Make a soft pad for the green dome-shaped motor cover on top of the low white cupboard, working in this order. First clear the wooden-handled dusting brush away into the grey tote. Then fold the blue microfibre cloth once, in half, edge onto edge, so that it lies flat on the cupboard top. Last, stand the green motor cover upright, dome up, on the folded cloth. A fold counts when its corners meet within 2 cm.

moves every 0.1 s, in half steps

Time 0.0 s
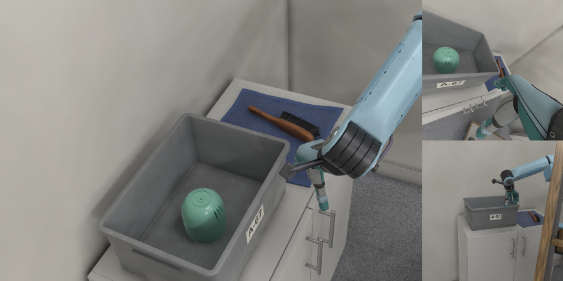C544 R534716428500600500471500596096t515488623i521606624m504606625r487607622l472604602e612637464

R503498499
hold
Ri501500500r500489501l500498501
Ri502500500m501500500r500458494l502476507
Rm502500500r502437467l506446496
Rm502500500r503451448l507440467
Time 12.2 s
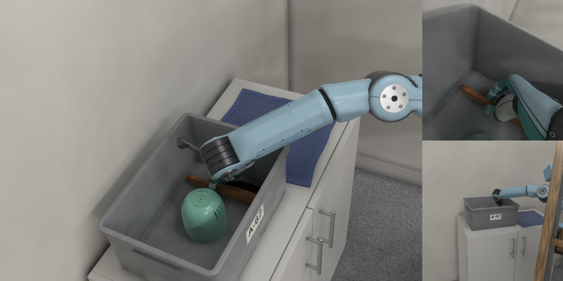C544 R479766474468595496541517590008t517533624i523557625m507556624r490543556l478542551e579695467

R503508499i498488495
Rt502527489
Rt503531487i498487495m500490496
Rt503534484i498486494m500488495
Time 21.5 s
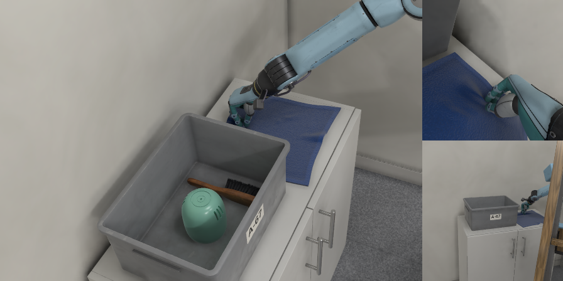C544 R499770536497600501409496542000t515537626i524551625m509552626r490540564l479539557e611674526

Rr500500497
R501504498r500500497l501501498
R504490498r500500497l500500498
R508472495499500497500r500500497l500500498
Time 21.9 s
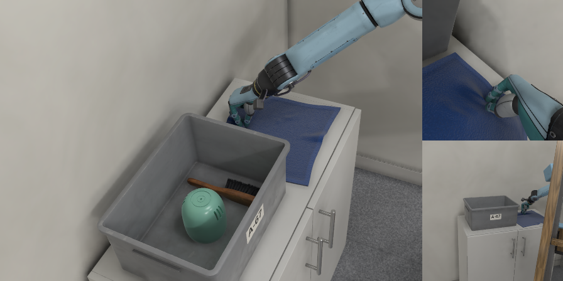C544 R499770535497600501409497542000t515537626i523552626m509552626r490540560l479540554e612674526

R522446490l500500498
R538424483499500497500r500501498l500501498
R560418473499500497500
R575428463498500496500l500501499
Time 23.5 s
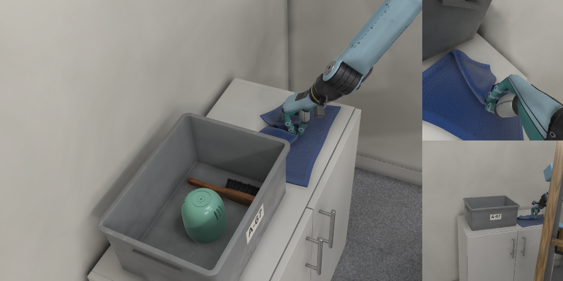C544 R537766518500600500409500542000t515537626i523552626m509552626r490543556l478541551e631648522

hold
hold
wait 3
R501496498t502518493i499495498m497494496r500499502l500499501
R501494498t501501498i501508500m498506498r500499504l501498506
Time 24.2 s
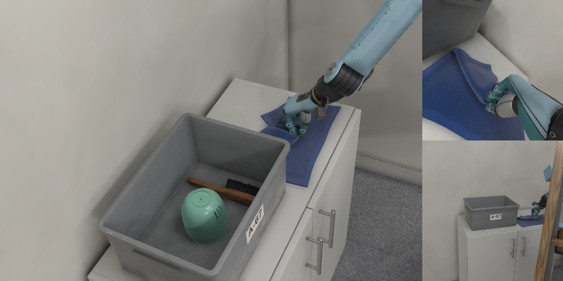C544 R537767518500600500409500542000t515538625i523552626m508553626r490542557l478541552e631648522

R501492498t500489499i500511499m499515499r500497507l501498505
Rt500486500i501516500m499515500r500498507l500499503
R501492498t500487500m499511500l500500502
R500482500t500495500m499504500
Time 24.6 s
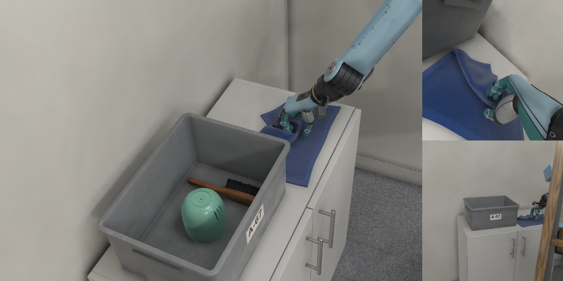C544 R537766518500600500409500542029t515525625i524568625m506569625r490540565l478539557e631648522

R496470500i500501500r500500502l500500502
R471454501500502500500m500499500
R443444501501504498500l500500502e482488468
R408452501501508498500e458516477
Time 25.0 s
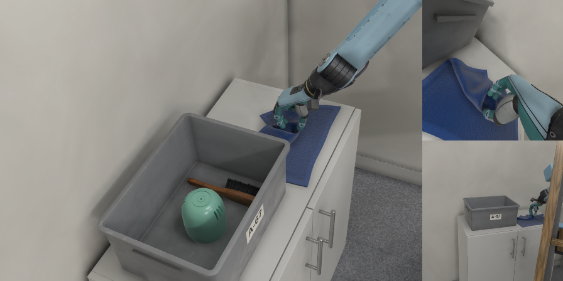C544 R531759518500600500410500544029t515524625i524569625m506569625r490540566l478539559e630645518

R384466503501510498500l501500501
R378492502498510499500
R387510502498508499500
R412516503500508500500
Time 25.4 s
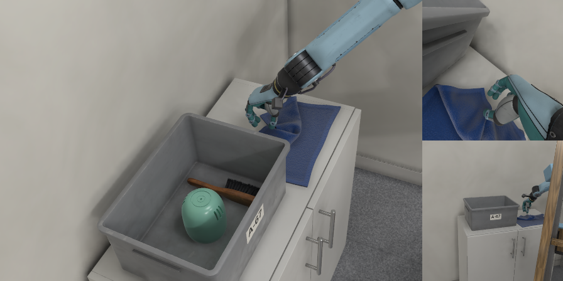C544 R512758519501600499413502548029t515524625i524569625m506569625r490540566l479539559e619654517

R436514502
R465508500
R484502500
hold
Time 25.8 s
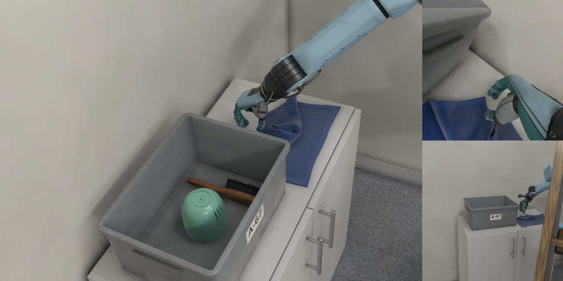C544 R506759520501600500413501550029t515524625i524569625m506569625r490540566l479539560e613660517

hold
hold
R500512500500496500500t500501500
R498530499500492500500
R496546500500490500500
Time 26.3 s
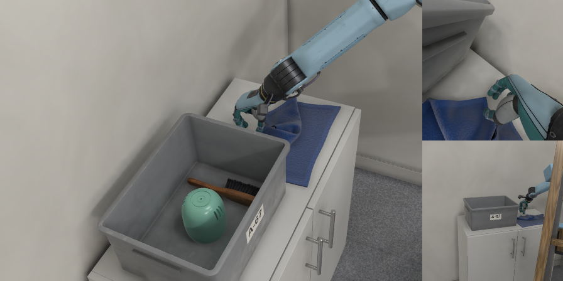C544 R505762520501600500412501548028t515525625i524569625m506569625r490540566l479539559e613662517

R495552497500488500500
R497548498
R498540499
R501524498
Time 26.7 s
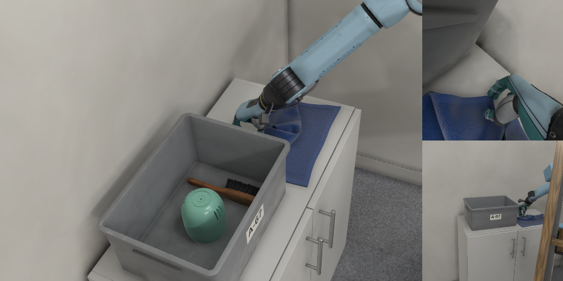C544 R504770520501600500410501544028t515525625i524568625m506568625r490540566l479539560e610667519

hold
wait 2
Rt501502500i500498500m500499501
Rt500505500i500495500m500496500
Ri500495500m500495500
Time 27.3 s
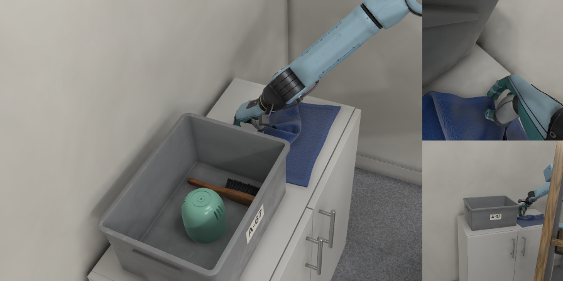C544 R504770520501600500410501544024t514526625i524565625m506565625r490540566l479539560e610667519

Rt501506500i500495500m500495500
Rt501506500i500495500m500496501
Rt501504500i500495500m500496501
Rt501501499i500495500m500495500
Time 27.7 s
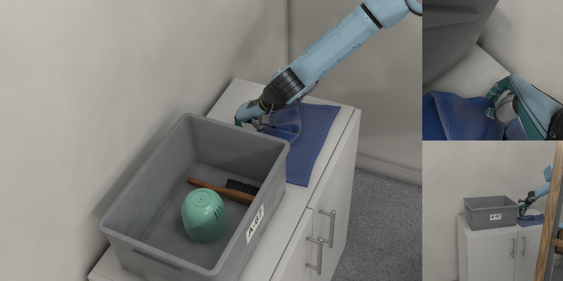C544 R504770520502600500410502544015t514529625i524559626m506559626r490540566l479539559e610667519

Ri500494500m500494500
Ri500494500m500495500
Ri500494500m500495500
Ri500494499m500495500
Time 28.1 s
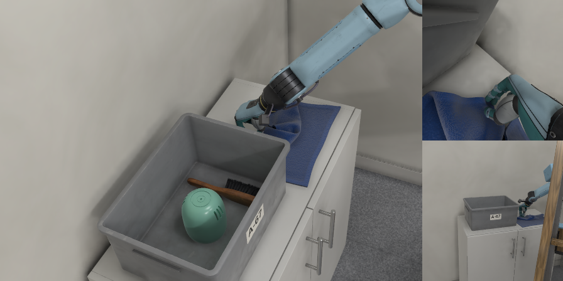C544 R504770520501600500410501544009t515528624i524552626m506552625r490540566l479539559e610667519

Ri500494499m500495500
Rm500496500
Rt501506499i499499499m500499499
Rt502515497i498496498m500496497r500500497l500500498
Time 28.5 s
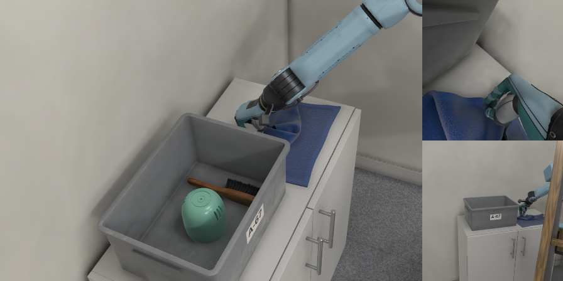C544 R504771520501600500410502544002t515530624i523547624m506548624r490540566l479539559e610667519

Rt502522494i497493497m499493496
Rt502521493i497492497m499493496r500500497l501500497
Ri497491496m499492496r500500497
Rt503521493r500500497l501501498
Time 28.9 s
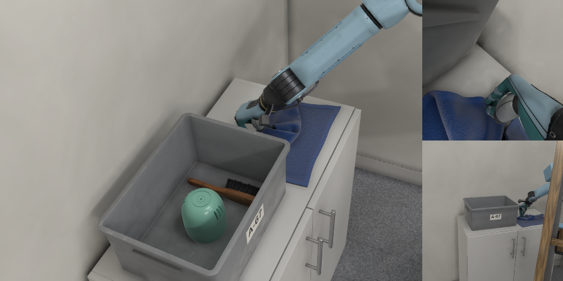C544 R504771519501600499410502544000t514533624i522547625m505547624r490540562l479539556e610667519

Ri498490496m500492496r500500497l500500498
Rr500500497l500500498
Rm501492496l500500498
Rt503521492m501491495r500501497l500501498
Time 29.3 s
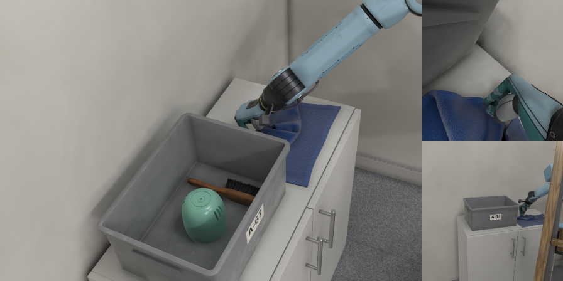C544 R504771520501600500410502544000t514534624i524545624m504546624r491540559l479540553e610667519

Rt503521493l500501498
R501490498
R503474495t502522492m498490495r499501499l500501499
R504460493m497490495
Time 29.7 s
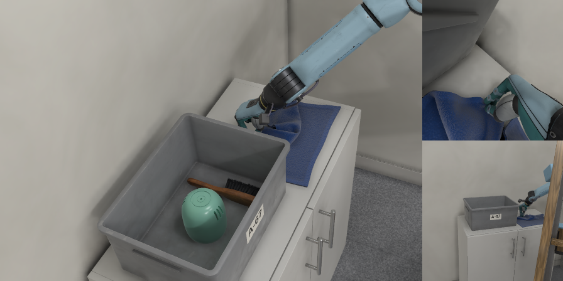C544 R504769519502600500410502544000t515534624i525545624m505547625r490541557l478541552e610667519

R506450494r500501499l500501499
R505462496r500502499
hold
hold
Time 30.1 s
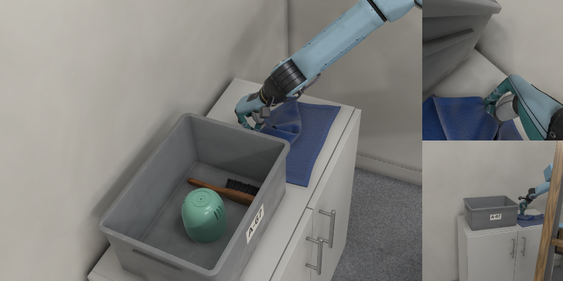C544 R505763519501600500410501544000t516535624i525545624m507547625r490543556l478542551e612663519

hold
hold
R511486490501500505500
R520474482504500512500
R538456467510500522500
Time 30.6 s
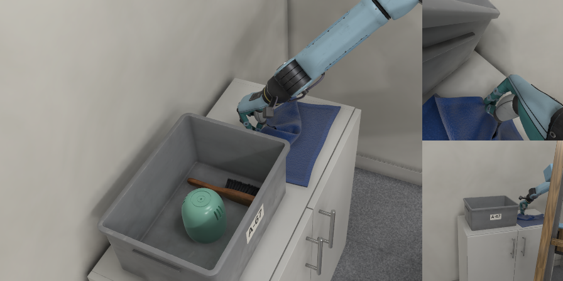C544 R506761517497600501410497544000t516535624i525545624m507547625r490543556l478542551e614660517

R554448453516502528500
R563450442518506532500
R561462436519512535500
R557476436521520536500
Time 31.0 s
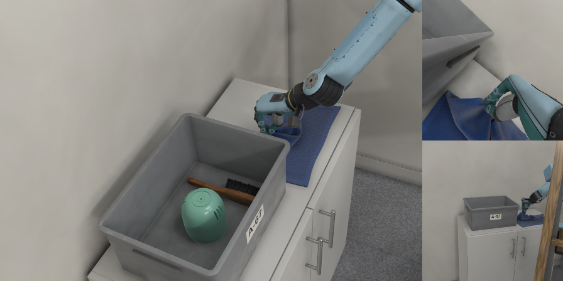C544 R516754509480597513414477546000t516535624i525545624m508547625r490543556l478542551e620648511

R552486433521524536500e491498488
R549496434521526536500
R550504436522528534500
R547512437519532530500
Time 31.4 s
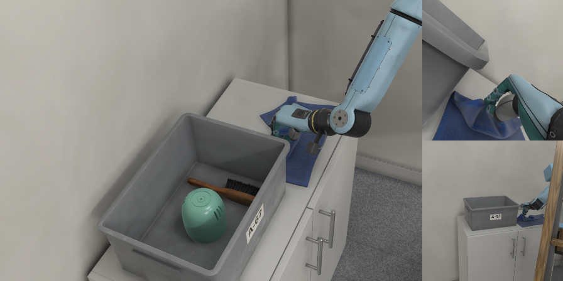C544 R523753499465589528429455554000t516535624i525545624m508547626r490543556l478542551e617649508

R546518439518536525500
R540524440516540516500
R539530442513544510500
R536534444512546507500
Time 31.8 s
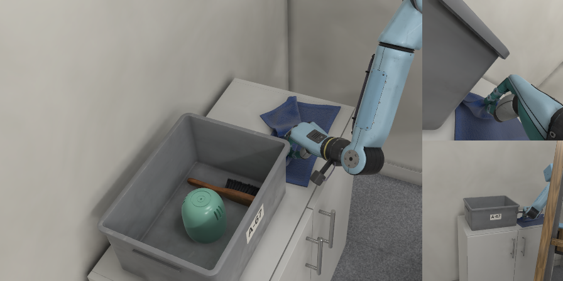C544 R530757490464583543448444564000t516535624i525545624m508547626r490543556l478542551e605656499

R535538446510548506500
R529538452510546503500e432564427
R525538459508542502500e444550422
R517530468504534500500e459536429
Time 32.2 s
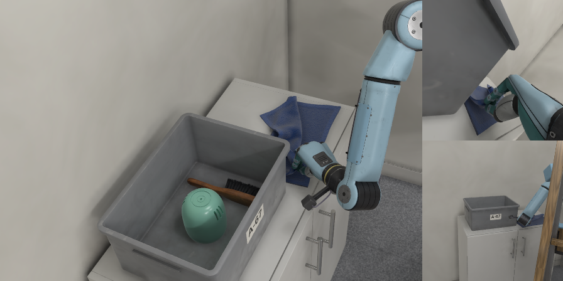C544 R534763483474579555466439572000t516535624i525545624m508547626r490543556l478542551e594666488

R511522478502524501500e473522444
R506512490500516500500e486512466
hold
hold
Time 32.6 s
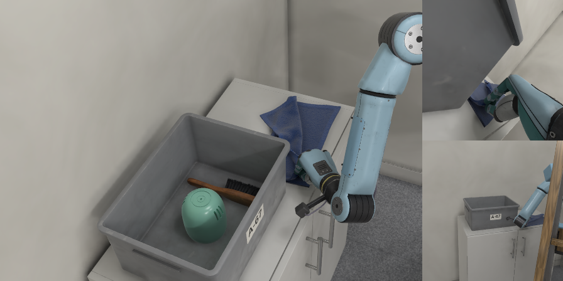C544 R535766481479579558473439574000t516535624i525545624m508548626r490543556l478542551e590668480

hold
hold
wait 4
R502496501t501518494i497495498m497492495r500500501l500500501
Rt500506498i499507501m499505498r500498503l500500503e504488486
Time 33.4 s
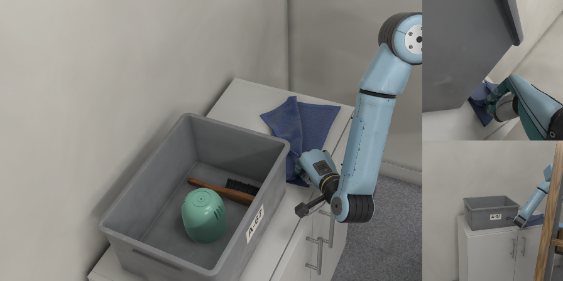C544 R535766481479579558473439574000t515535624i525546624m505548626r490543557l478542551e590668480

R502494501t500491500i500522502m500519500r500498505l501498506
R501492498t500484501i500522501m501522500r500498508e505482475
R501492498t500483501i500519500m500519500l500499503e504486481
R502490497t500492500i499512499r500500504l500500502
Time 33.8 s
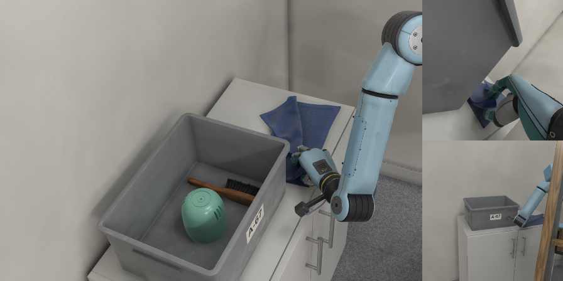C544 R535765481479579558473439574034t515521624i524570626m506571625r490540565l478540557e591666477

R505488491r500500502l500500502
R510482483500498500500
R517466475499488495500
R521450477496474488500l500499501
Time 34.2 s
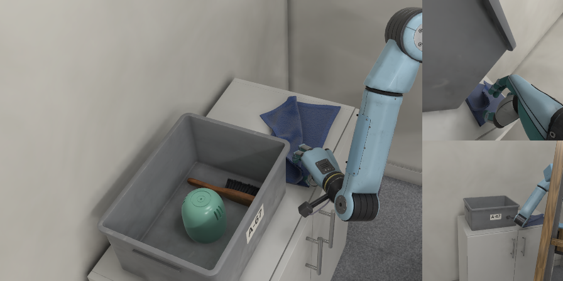C544 R537761478479580557470440574038t515520624i523574625m506574625r490540566l478540559e592663476

R517442503492456481500
R506446536489442475500
R493462578487434471500
R481478605486430468500l501500500
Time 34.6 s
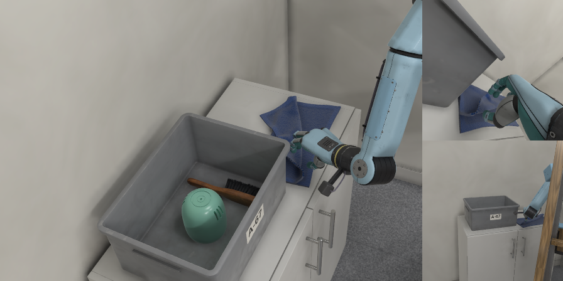C544 R537754485474586544440450562038t515520624i523574625m506574625r490540566l478539560e606648484

R473488624486430468500
R469494630486428468500
R467498634486428468500e598478610
R464500635486428468500
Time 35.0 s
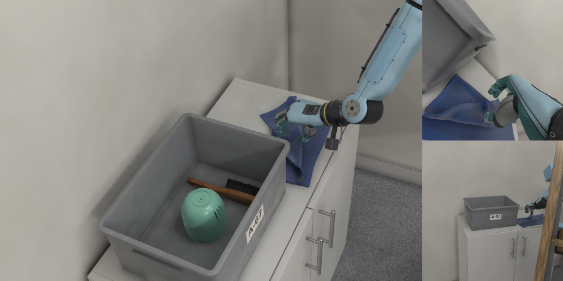C544 R531754505477594526412469535038t515520624i523574625m506574625r490540566l479539560e623639501

R459504634485428470500
R456510632485428470500
R453514633485428470500
R451516629487430471500
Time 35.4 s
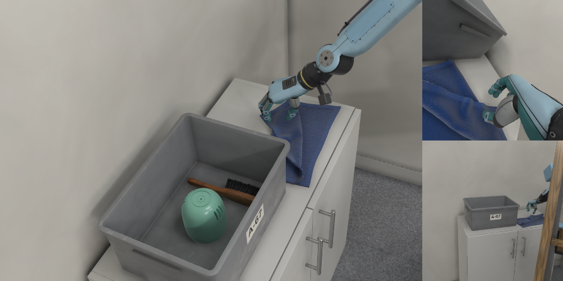C544 R524756526487599510401487497038t515520624i523574625m506574625r490540566l479539560e630644516

R454516619487436471500
R460516606489442475500
R471512580492454479500
R480510558495468485500
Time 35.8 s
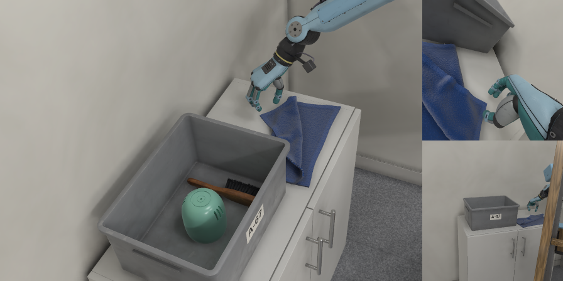C544 R518759542499600502406500466038t515520624i523574625m506574625r490540566l479539560e622659526

R490504532496482491500
hold
R499498502
hold
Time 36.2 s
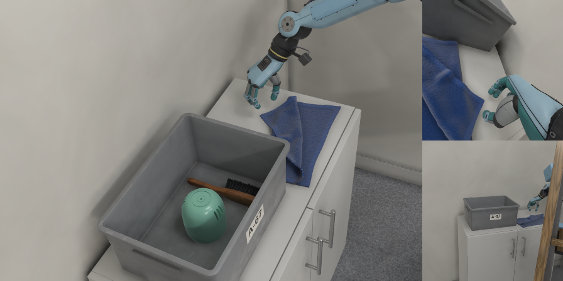C544 R517759545502600500408502461038t515520624i523574625m506574625r490540566l479539560e619665528

hold
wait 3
R500496496
hold
hold
